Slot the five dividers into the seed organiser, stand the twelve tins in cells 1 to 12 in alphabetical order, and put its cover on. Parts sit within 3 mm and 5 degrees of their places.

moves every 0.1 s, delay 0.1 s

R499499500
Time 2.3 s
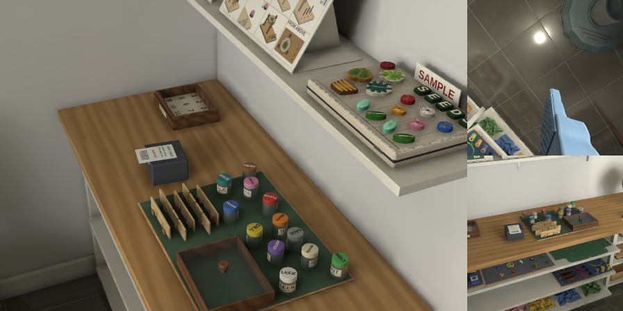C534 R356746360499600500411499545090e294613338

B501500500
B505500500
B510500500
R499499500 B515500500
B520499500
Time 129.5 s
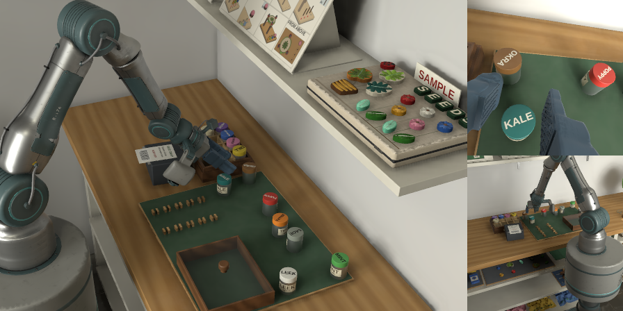C534 R503774644568571514520501402045e423646599

hold
R498499500
hold
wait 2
R498506499
R497514498
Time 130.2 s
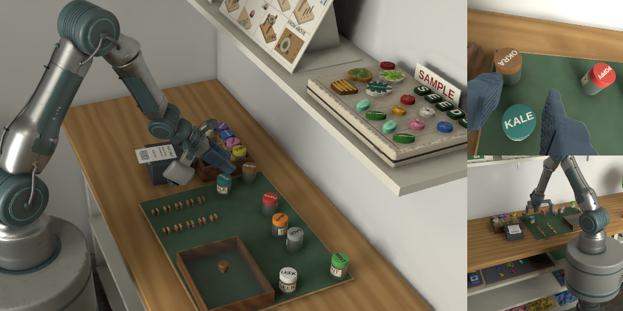C534 R503774644569571514519501402045e423646599

R497520499
R498520500
R499517501
R499513501
R498507500
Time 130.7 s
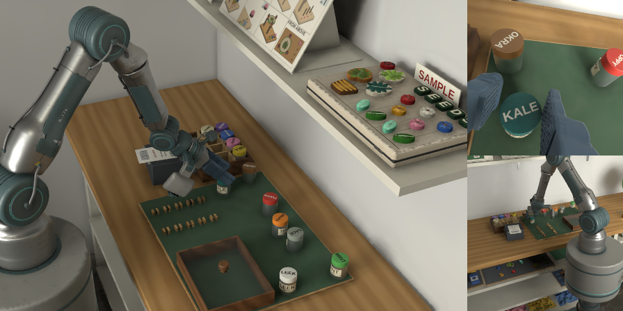C534 R502784644569571514519501402045e427652604

hold
hold
R499498500500500500492
hold
hold
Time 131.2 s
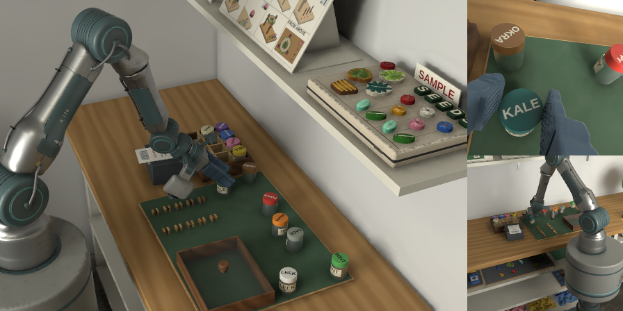C534 R502785644568571514519501402041e428653605

hold
hold
R499498499500500499495
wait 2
R499493500
R499485499
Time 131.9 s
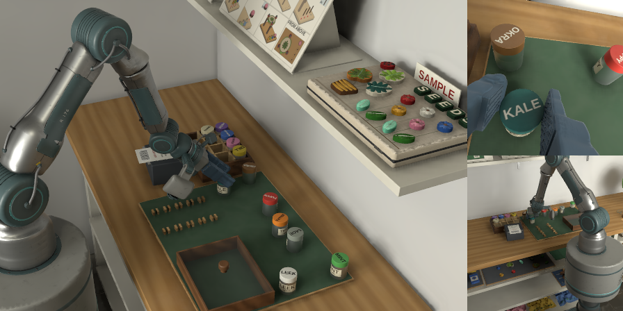C534 R502785644569571514519501402041e428653605

R498472499
R498463500
R497460506500501499500
R496464515499503498500
R493477532498506495500
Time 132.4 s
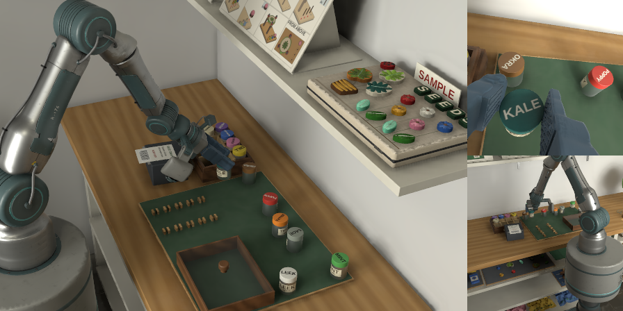C534 R501770646570570514519501402041e421645599

R490489545497509493500
R488497551497512492500
R487498551498514494500
R487498550499516497500
R487498549501517499500
